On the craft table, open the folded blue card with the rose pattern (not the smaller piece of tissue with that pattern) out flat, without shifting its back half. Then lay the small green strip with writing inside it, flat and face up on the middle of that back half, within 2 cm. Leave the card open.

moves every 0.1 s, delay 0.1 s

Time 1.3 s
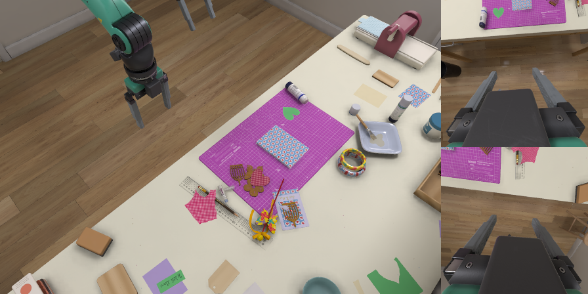C557 R451664381500600500430500428080e417559408 L480663478535588467431500428080e417590539

hold
B502504501
B507516503
B513530505
B518543507
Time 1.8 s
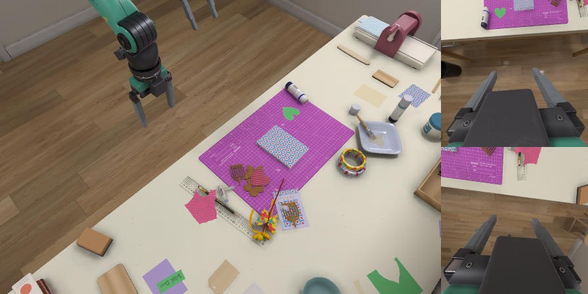C557 R455664383500600500431500428080e420559409 L484663480535588467431500428080e419590540

B521549508
B521549508
B518543507
B514533505
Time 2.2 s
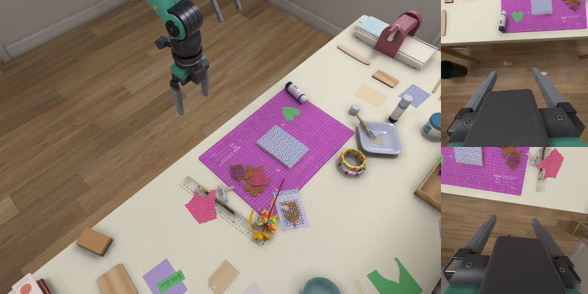C557 R478664393500600500433500426080e441559418 L504663491536588468433500426080e437590549

B508519503
hold
hold
hold
